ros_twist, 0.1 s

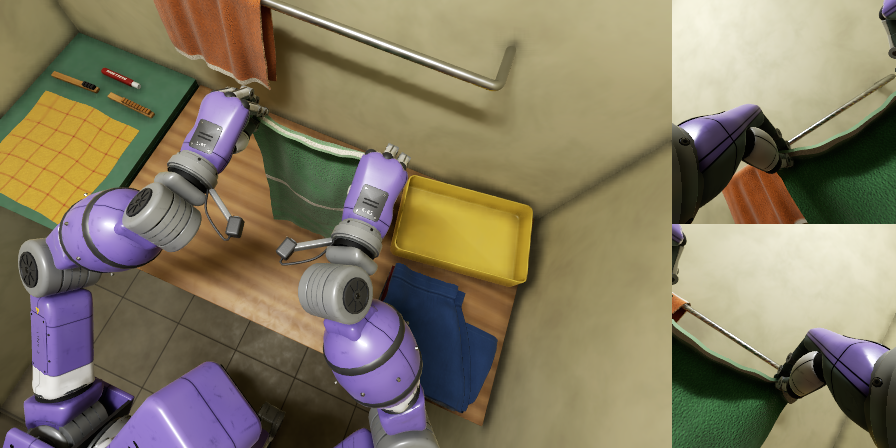R 685 -135 505, 77 1 -64, 64 1 77, 0, tips 15 41 124, 22 49 125, 4 48 126, -12 47 122. L 683 71 503, 77 1 -64, -64 -1 -77, 0, tips 15 -38 125, 22 -50 126, 5 -51 126, -12 -47 122. Base. Camera 399 -158 987, 32 9 -94, 40 -92 5

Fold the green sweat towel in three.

right_twist: {linear: {x: 0.052, y: -0.005, z: -0.014}, angular: {x: 0.00, y: 0.00, z: 0.00}}
right_gripper: {position: 0.000}
right_thumb: {thumb_x: 0.000, thumb_y: 0.000, thumb_z: 0.000}
right_index: {index_x: 0.000, index_y: 0.000, index_z: 0.000}
right_middle: {middle_x: 0.000, middle_y: 0.000, middle_z: 0.000}
right_ring: {ring_x: 0.000, ring_y: 0.000, ring_z: 0.000}
left_twist: {linear: {x: 0.051, y: 0.003, z: -0.032}, angular: {x: 0.00, y: 0.00, z: 0.00}}
left_gripper: {position: 0.000}
left_thumb: {thumb_x: 0.000, thumb_y: 0.000, thumb_z: 0.000}
left_index: {index_x: 0.000, index_y: 0.000, index_z: 0.000}
left_middle: {middle_x: 0.000, middle_y: 0.000, middle_z: 0.000}
left_ring: {ring_x: 0.000, ring_y: 0.000, ring_z: 0.000}
cmd_vel: {linear: {x: 0.000, y: 0.000}, angular: {z: 0.00}}
